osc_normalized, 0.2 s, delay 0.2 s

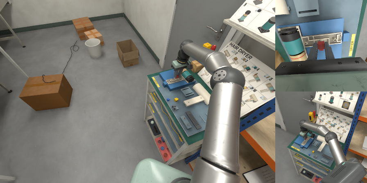R 712 168 910, -1 0 -100, -66 75 1, 19. Camera 3 179 1545, 58 24 -78, 38 -92 0

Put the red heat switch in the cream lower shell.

[0.004, -0.002, -0.011, 0.000, 0.000, 0.000, 0.73]
